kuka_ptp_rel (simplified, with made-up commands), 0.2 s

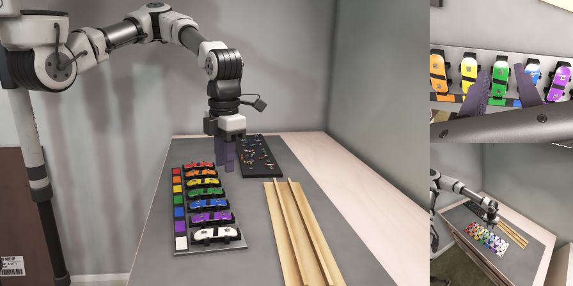R joints -52 107 100 127 82 72 -91, 619 -70 96, 0 0 -100, 32 -95 0, 34. Torso joints 608. Base. Camera 500 -749 375, 13 94 -31, 99 -15 -2

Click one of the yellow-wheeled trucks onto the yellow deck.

PTP_REL {A1 -4.58, A2 -0.27, A3 0.72, A4 -4.37, A5 -0.85, A6 -0.01, A7 3.64}
